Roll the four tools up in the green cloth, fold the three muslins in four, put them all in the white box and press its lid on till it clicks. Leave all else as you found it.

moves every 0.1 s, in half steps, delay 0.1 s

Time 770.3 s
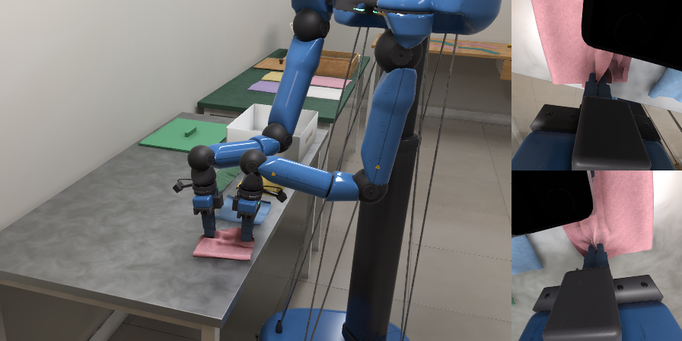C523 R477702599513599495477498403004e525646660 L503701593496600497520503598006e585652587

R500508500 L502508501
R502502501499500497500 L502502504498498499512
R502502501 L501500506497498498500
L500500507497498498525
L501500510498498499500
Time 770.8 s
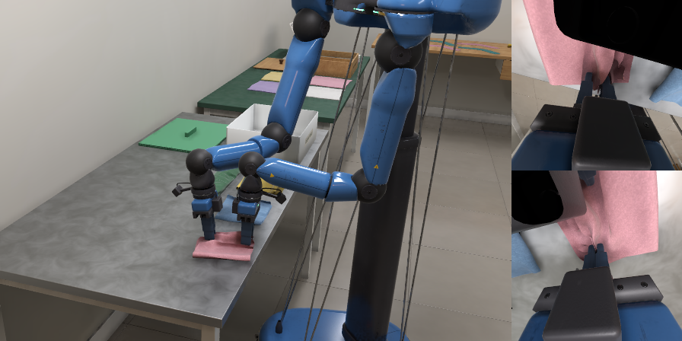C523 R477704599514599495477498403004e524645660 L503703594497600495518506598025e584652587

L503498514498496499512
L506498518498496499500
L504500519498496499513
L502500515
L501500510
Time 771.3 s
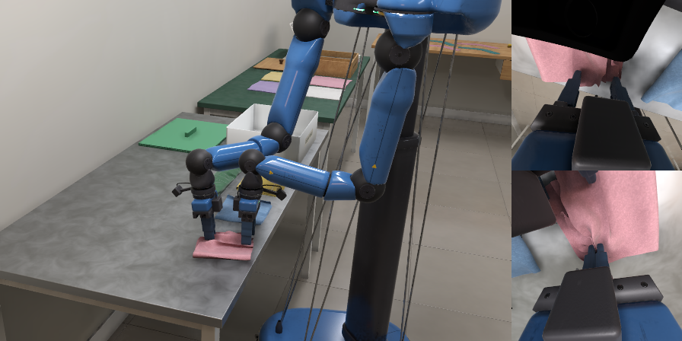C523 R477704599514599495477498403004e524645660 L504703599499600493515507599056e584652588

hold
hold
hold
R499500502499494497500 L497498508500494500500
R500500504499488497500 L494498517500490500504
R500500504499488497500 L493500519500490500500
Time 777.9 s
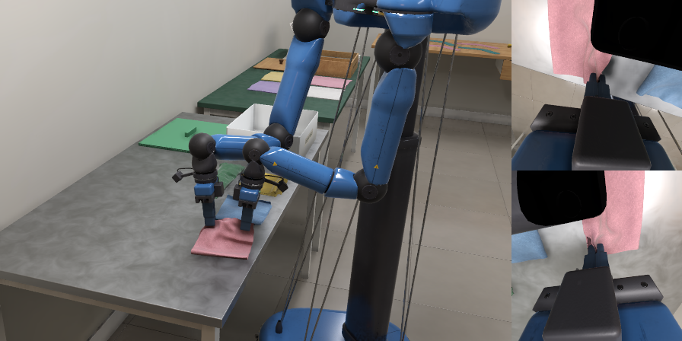C523 R477693601511599492485493401004e526647662 L502694597491599495514507599004e585652588

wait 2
R500496500 L500494500
R500486500e500486500 L500484500e500486500
R500472500e502470501 L500472500e500468500
R500458500e500460500 L502460501e500460500
R502450501e500460500 L502450501e497460501
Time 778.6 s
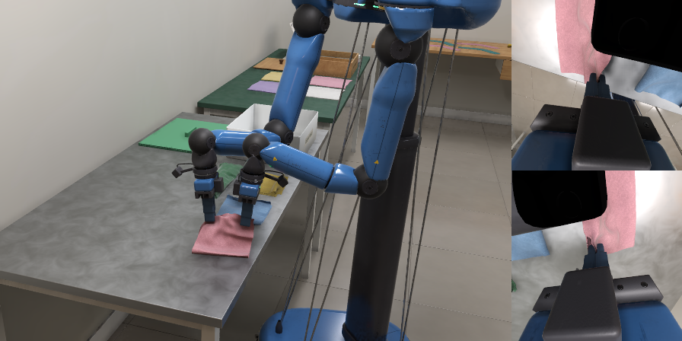C523 R477688601511599492485493401004e526643662 L502689597491599495514507599004e585649588

R500450500e500460500 L500450500e497460501
R500458500e500460500 L500456500e497460501
R500462500e500460500 L500462500e500460500
R500462500e502460501 L500462500e500460500
R500460500e502460501 L500462500e500460500
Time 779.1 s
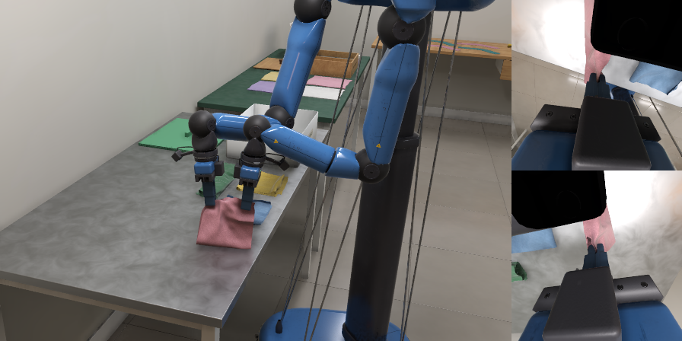C523 R477676601511599492485493401004e525632662 L502676597491599495514507599004e584637588

R502460501e502460501 L502460501e500460500
R502460501e502460501 L502460501e500460500
R500458500e500460500 L500460500e500460500
R500460500e500460500 L500460500e500460500
R500468500e502460501 L500468500e500460500
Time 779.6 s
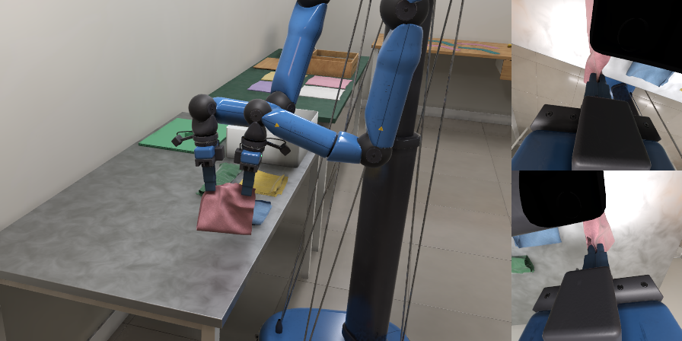C523 R477665601511599492485493401004e525621662 L502665597491599494514507599004e584626588

R500482500e502470501 L500482500e503468499
hold
hold
hold
hold
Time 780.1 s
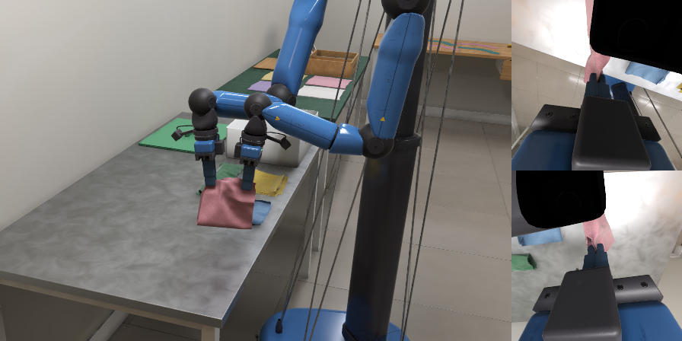C523 R477662601511599492485493401004e526615662 L502662597491599495514507599004e585620588

hold
hold
hold
R501492503499506502500 L499492497499506502500
R499484506496512502500 L499484494496512502500
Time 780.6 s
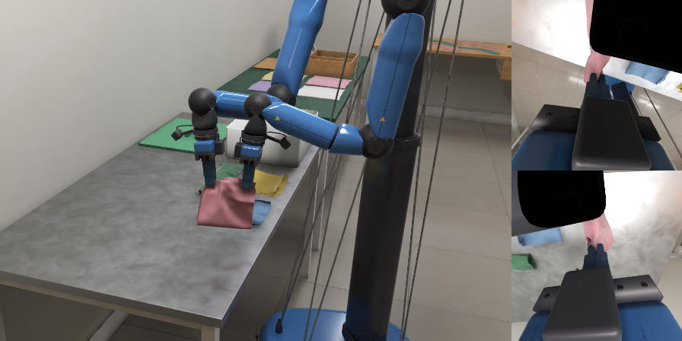C523 R477661601511599492485493401004e526615662 L502662597491599494514507599004e585620588

R498480511494518501500 L497478493496516502500
R498476511494522501500 L494474491496520502500
R498474511493524503500 L492472490493522503500
R497472512493526503500 L493470489492524505500
R497470512493528503500 L491468487492526505500
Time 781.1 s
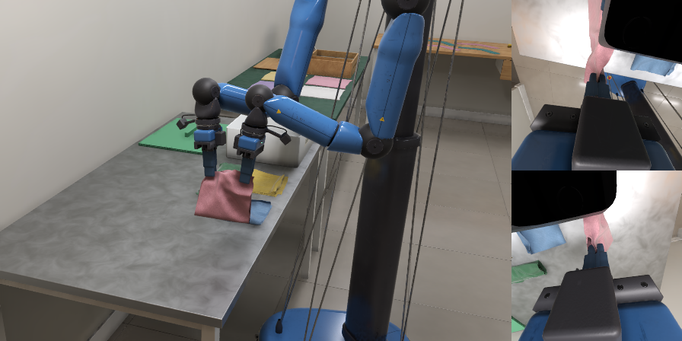C523 R477655604506599484466487407004e528616666 L501655595486599492532512594004e584620588

R497472512493530503500 L491470487492528505500
R498472511493530503500 L491472487494528506500
R498474511493528503500 L491474487494526506500
R498476511492526505500 L490476489494524506500
R499478509494526506500 L490476489494524506500
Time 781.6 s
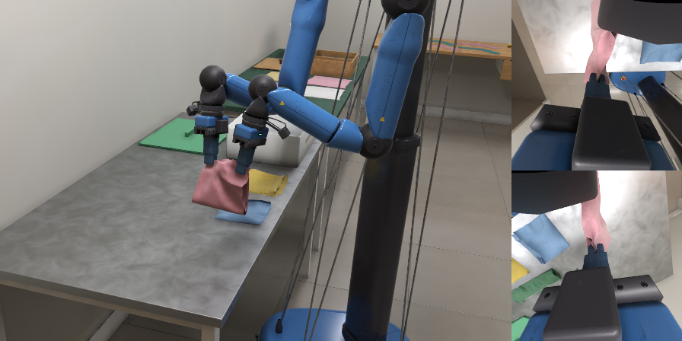C523 R476647606498597477442480421004e532618670 L498647591479597491554520582004e584620588

R501480510497528505500 L489478488494526506500
R502480508496530507500 L486478489494528506500
R502480508496532507500 L483478489494530506500
R504480509496532507500 L481478488494530506500
R505480508496530507500 L481480488494528506500
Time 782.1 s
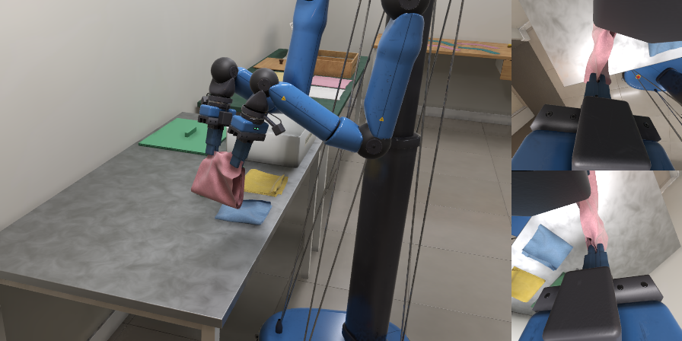C523 R477641609486595474423473442004e536619674 L494641589471595493572527563004e583620587

R505482508496530507500 L483482489494526506500
R503484507497526505500 L486484492496524507500
R504488505497520505500 L488486493497520505500
R504492505498514503500 L489490495498514503500
R502494504501510503500 L493494496499508502500
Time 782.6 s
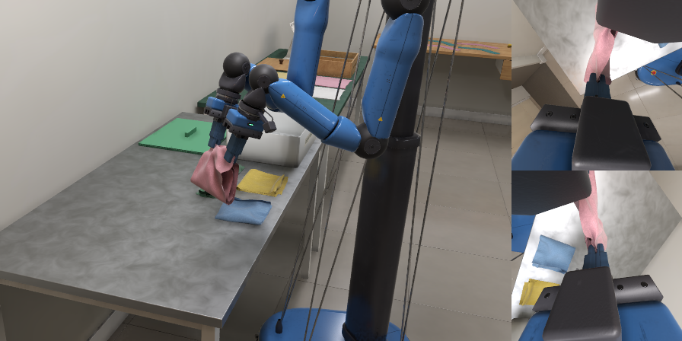C523 R478637610475593475413466463004e540620677 L490637586465594496583533544004e581620587

L497496498499504502500
hold
R501500503500500500500
hold
hold
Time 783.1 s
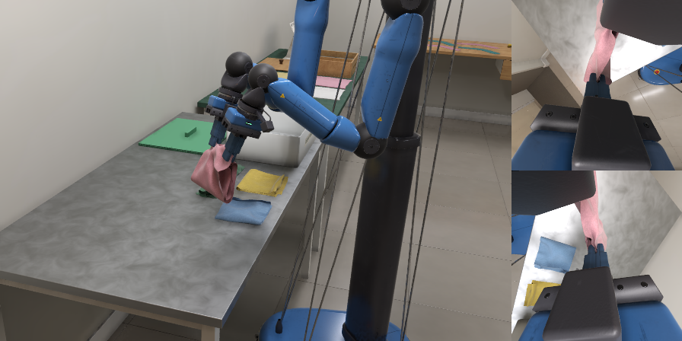C523 R478637610473593475412465466004e541620677 L489637586464593497584534542004e580620587

hold
hold
B499498498
B497495496
L502500501 B495491493
B494486489
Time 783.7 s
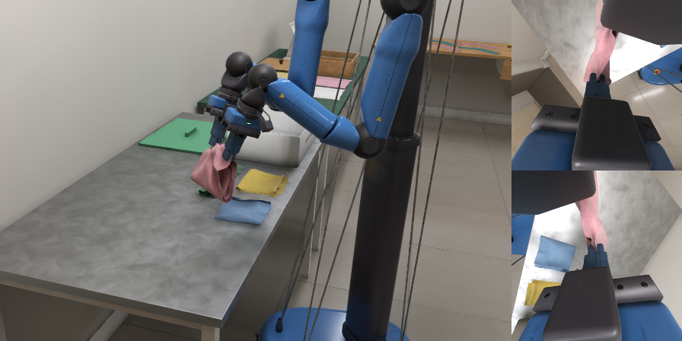C523 R478637612473593476412466467004e541620679 L488637588464593498585534541004e580620588

B492482486
R499500506 B489479483
B487476480
B486472478
B485469476
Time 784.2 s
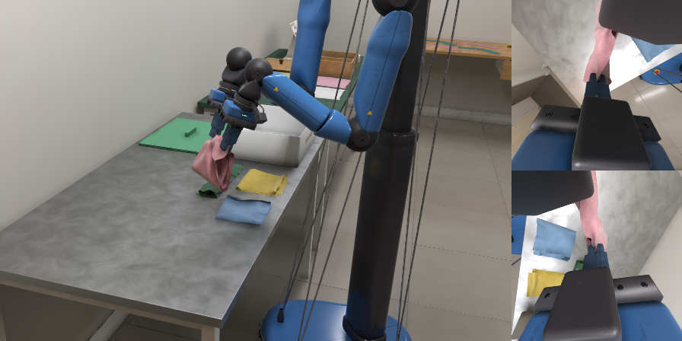C523 R477637633471593477410466473004e544620693 L486637608464593500587534535004e578620600

B483466473
B481464470
B480461468
B479459467
B478458466
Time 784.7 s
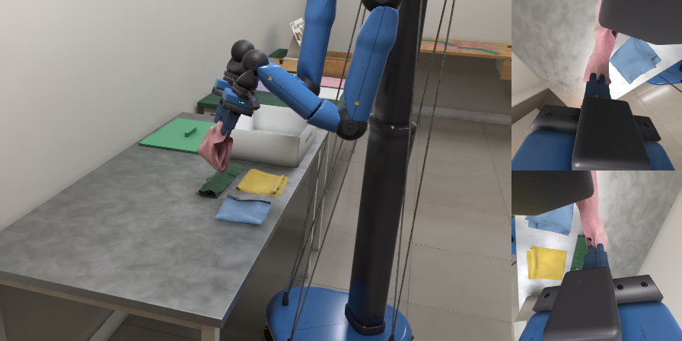C523 R478637668469593481408466483004e551620719 L484637642464593504591534525004e574620623

B477456464
B477455463
B476454463
B476454462
B475453462
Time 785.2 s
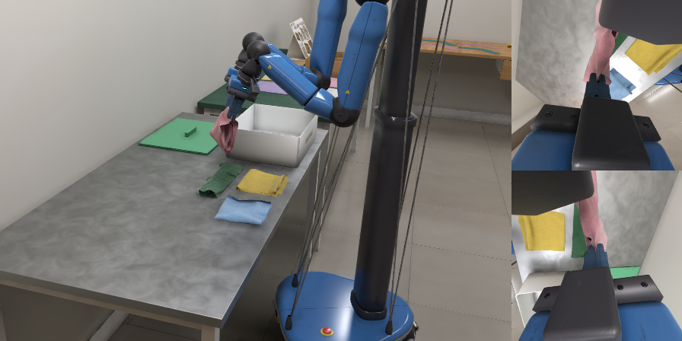C523 R485637711466593485406466496004e564620751 L487637684465593509593534512004e574620653

B476454463
B476455463
B477456463
B477456464
B479458466
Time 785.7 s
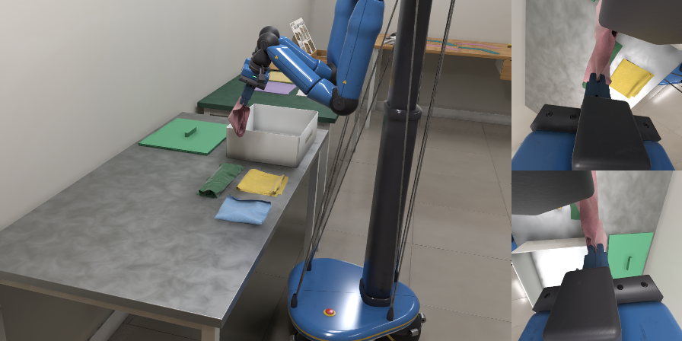C523 R499637754465593490407466510004e583620782 L497637727466593514594534499004e578620683

L500500498 B480460468
B481462470
B482465472
B483468473
B485471476
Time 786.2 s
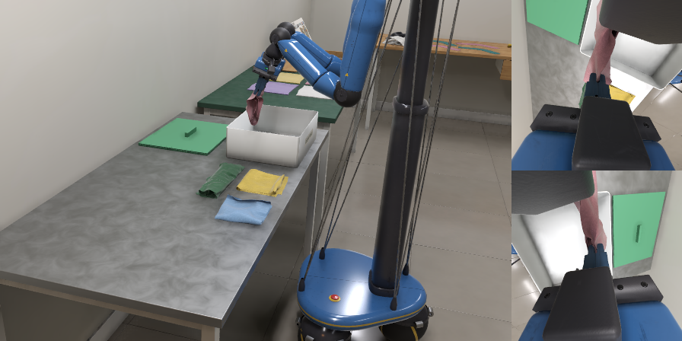C523 R514637788464593494408466521004e602620806 L510637761468593517593534487004e585620708

B487474479
B489477481
B490480484
B492484488
B494489491
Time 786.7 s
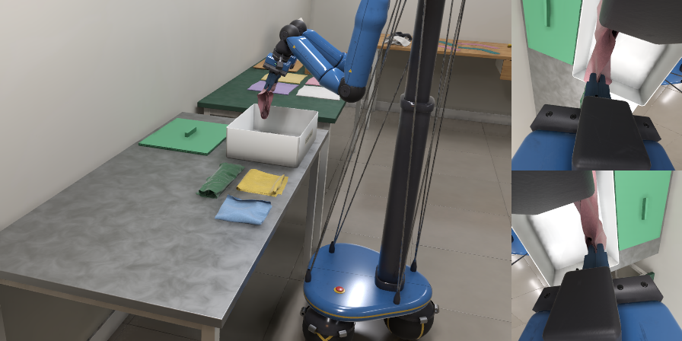C523 R526637807463593497410466527004e616620820 L519637781470593520592534481004e591620724

B497493494
B498496497
hold
hold
hold
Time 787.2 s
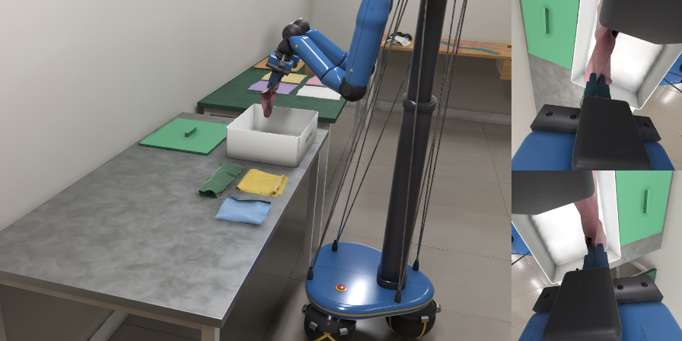C523 R529637811463593498411466529004e620620824 L522637785470593520592534479004e593620728

hold
hold
L502500500500500500500
R500500500 L500500500
R496504500 L496504502
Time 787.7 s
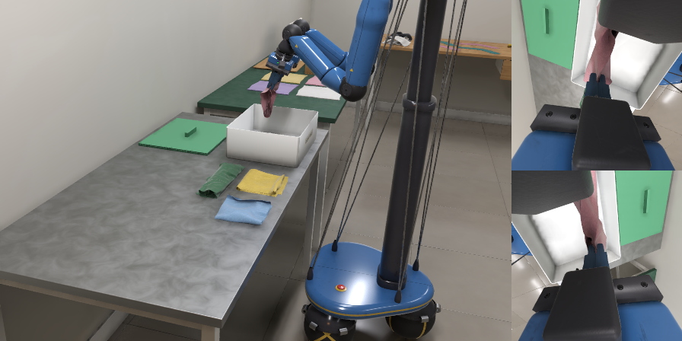C523 R529637811463593498411466529004e620620823 L522637785470593521592534479004e593620728

R491516507 L489516507
R484530514 L484530514
R478540519500502498500 L478540521500502498500
R476546519 L477548523
R476552517498502498500 L474552521498502498500
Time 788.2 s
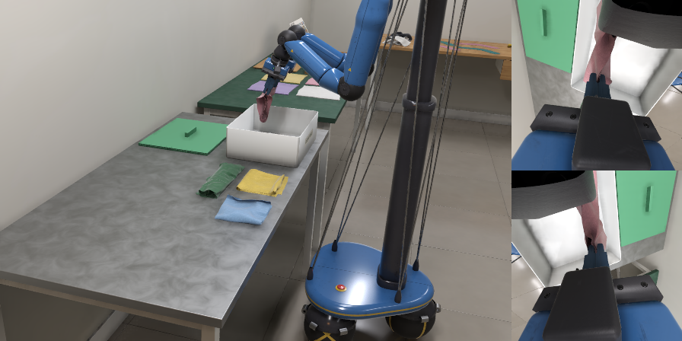C523 R525644814465594498410467529004e619620824 L518644789471594520592533478004e592619729

R478552515498502496500 L478550519498502498500
R481548512500500496500 L483548512500502496500
R489546505500500496500 L487546508500502496500
R492544503500502496500 L489544505500502496500
R494542503497502494500 L492544503499502494500
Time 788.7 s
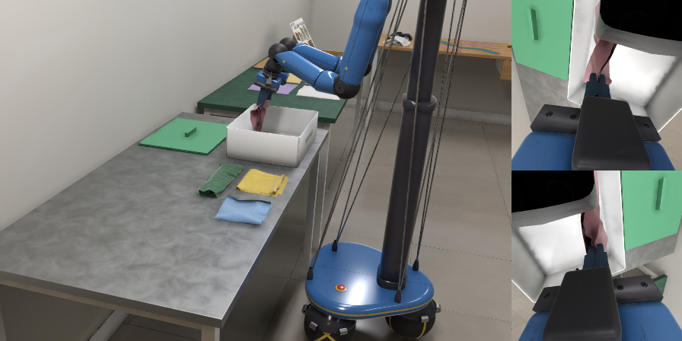C523 R520658817468595497409471531004e616619824 L512658793475595519593529476004e588619732

R496542502497500492500 L494542501497502492500
R496540502497500492500 L496540500497502492500
R500538500497500492500 L498538500497502492500
R506536497497500492500 L504536500497502492500
R511532495499500494500 L512532497499502492500
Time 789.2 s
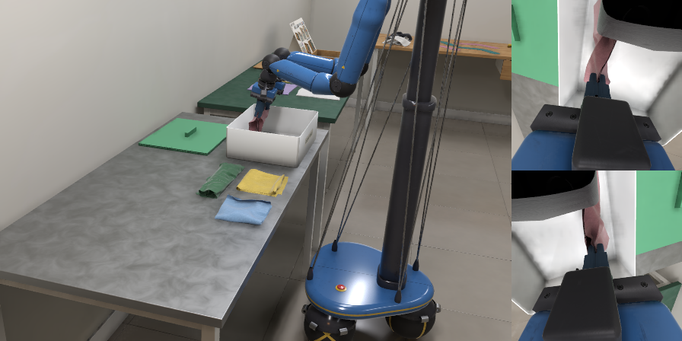C523 R519670818475597495408478531004e613619824 L511670793482597517594522474004e585618734

R517528494499500494500 L517528494499502492500
R523528493497500492500 L523528493497502494500
R525528493497500492500 L525528491497502494500
R523528493497498492500 L525528491497500492500
R523528493497498492500 L523528493499500492500
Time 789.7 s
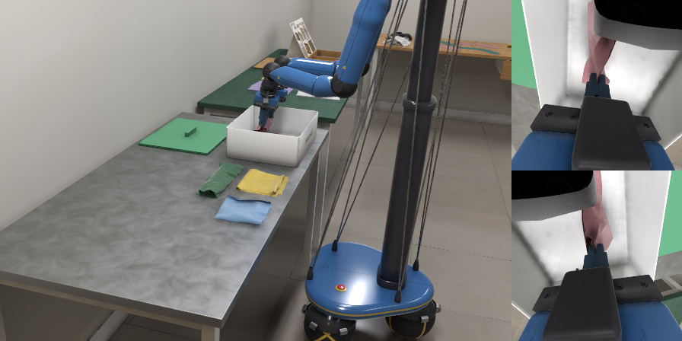C523 R524678816482598493406485531004e614619824 L516678791489598516595515472004e586618733

R523528493497500492500 L523528493499502492500
R523528491499500494500 L523526493497502492500
R523526491499498494500 L523526493497500492500
R525526493497498492500 L525526491497500492500
R525524493497500492500 L525526491497502492500
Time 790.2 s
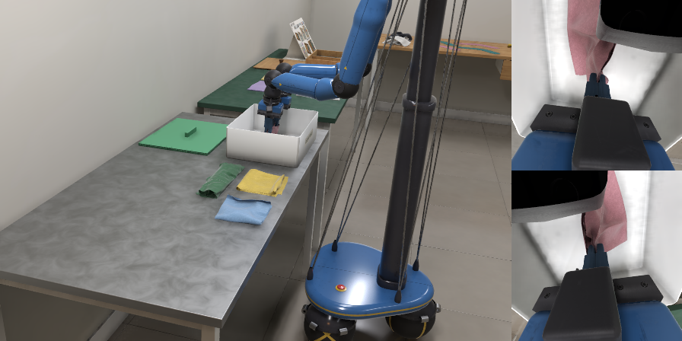C523 R531686814489599491405492530004e616619824 L523686789496599514596507471004e587618732

R527524493497500492500 L527526491497502492500
R529528490497500490500 L529526490499500492500
R531528490497498490500 L531528490499500490500
R535528490497498490500 L533528490497502488500
R533526490497500490500 L531524490497502490500
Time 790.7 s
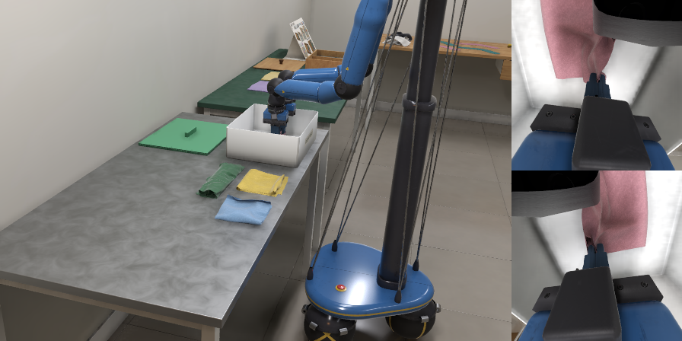C523 R539694811497599488404501529004e618620824 L531694787505599512595499470004e589619731

R523518491497500490500 L525518493497502492500
R515510494 L515512494497500494500
L506506497
R502502500 L502500500
hold
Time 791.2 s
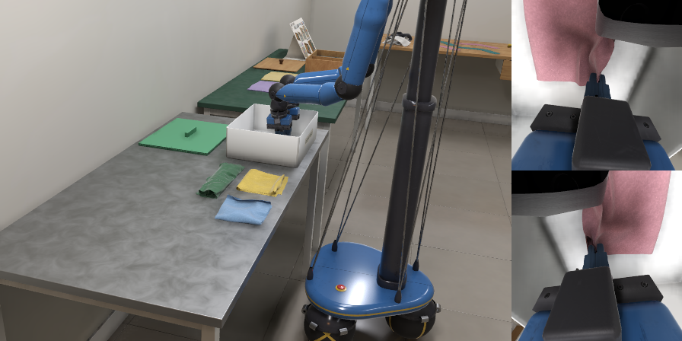C523 R543698810503599486405506529004e619620824 L536698785510599509595493470004e590619731

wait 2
R502500500500500498500 L502500500
R506502497 L506504497500502498500
R508504497500498496500 L508506497
R510506497 L510506497498500496500
R510506497500500496500 L512506497
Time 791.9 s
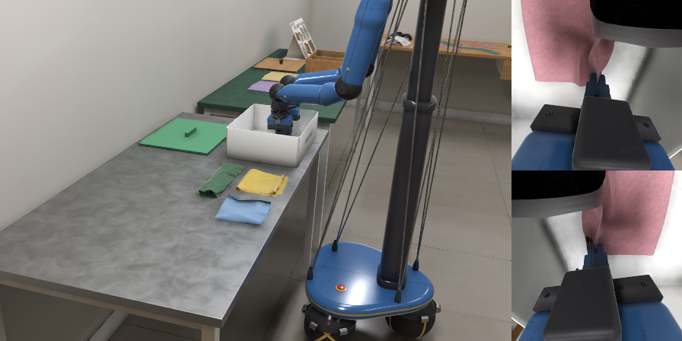C523 R544698809504599486405508529004e619620824 L537698785511599509595492469004e590619731

R510506497501500496500 L510506497498502498500
R508504497 L509506495498502498500
R510506497500500496500 L510506497498500496500
R510506497 L510506497
R510506497500500498500 L510504497500500498500
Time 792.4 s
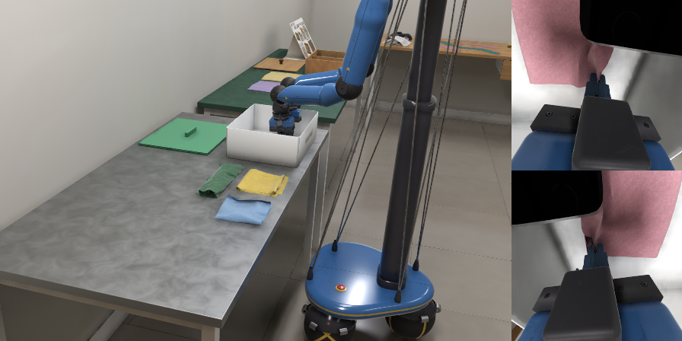C523 R547700809508599487405511528004e619620824 L539700784514599507594489469004e590619731

R510506497500500496500 L510506497500500496500
R510506497 L510506497
R508506497500498498500 L508506497498500498500
R510504497500498498510 L510506497498500498510
R510502497498500498506 L510502497500500498506
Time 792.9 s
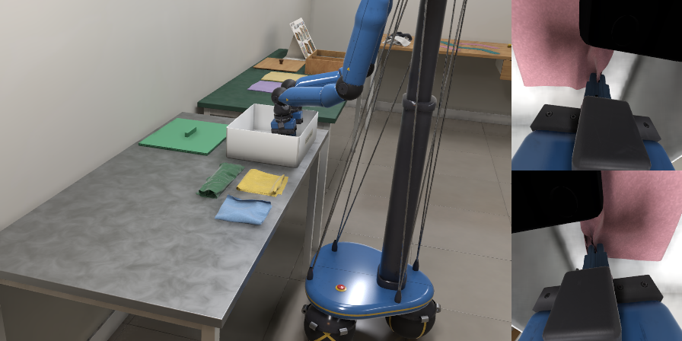C523 R549702808510599486405514528004e619620824 L542702783516599506594487469004e591619731

R510500497498500500514 L510500497500500500514
R510500499500500500500 L510500497
R510500499500500500519 L508498497500502500512
R506498497 L506498497
R504498498500500500517 L504500500500500500511
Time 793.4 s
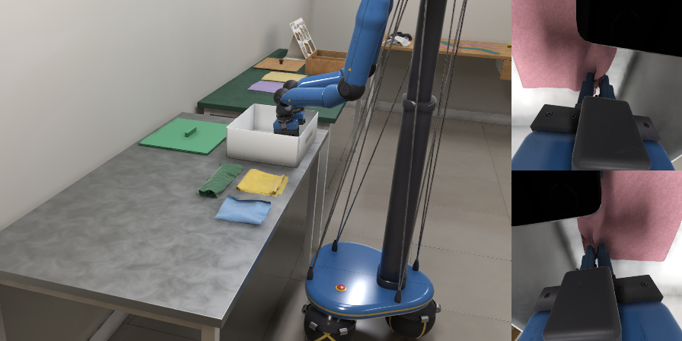C523 R552702807511598486405514528017e621620824 L544702782516599505594486469023e592619729

R504498498 L504500500
hold
hold
hold
R500486500500502502500 L502484500
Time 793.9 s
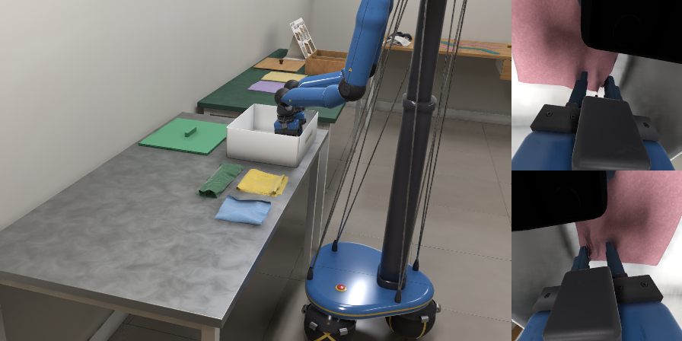C523 R553702807511598486405514528034e622620824 L545702782516599505594486469034e593620729

R500472500502502504500 L502470500502498502500
R500466500502502504500 L498464500502498504500
R498462502503500506500 L496460500503500506500
R492458503503500510500 L492458503503500508500
R488460503503502510500 L488460503503498510500
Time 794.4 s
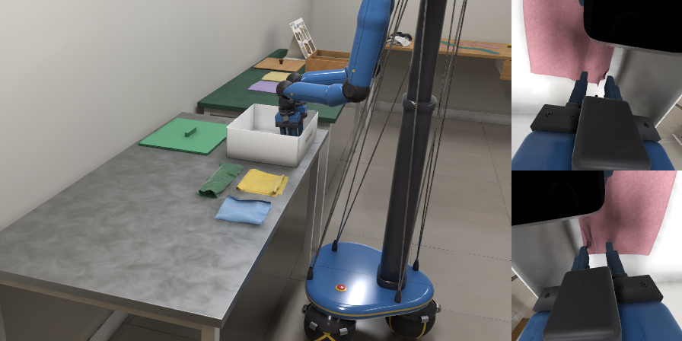C523 R552693807506599488405509529034e626620825 L545693782513599508595490469034e596620726

R488468503503502508500 L488468503501498508500
R492478503501500506500 L492478503501500506500
R496488502 L496488502
R498496500
hold
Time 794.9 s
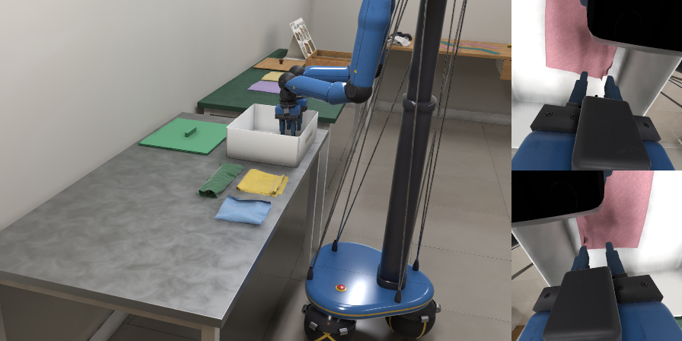C523 R550687808500599489405503530034e629620825 L542687783507599509595496470034e598620725

hold
R494476503502500504506 L492476501503498506506
R491448505505502509512 L486450502503498512512
R491432505506502513500 L488432499504498514500
R493428505506502517516 L492426499504498516516
R497428504506500517500 L496428497506496517500
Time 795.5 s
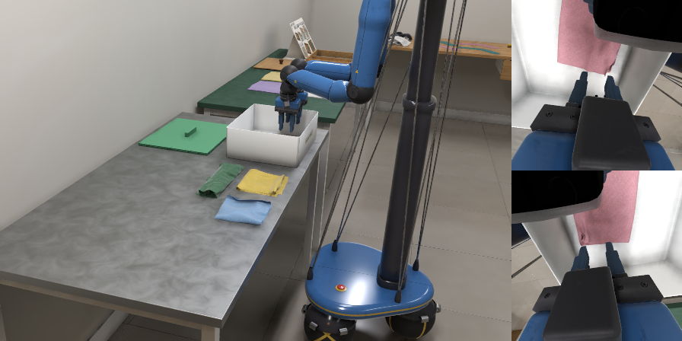C523 R548677809494599492405497530034e631620825 L540677783500599511596504471040e600620723

R500436504504498516500 L500438496506494517500
R500462502503498510500 L502464498
L500488500500500504500
hold
hold
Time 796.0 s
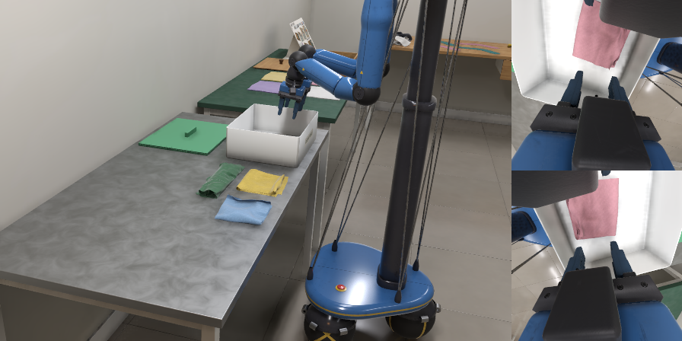C523 R548664809482598495406485529050e636620826 L540664782488598515595516474050e604620719

R498500500
hold
B500502500
B500507500
B500514499
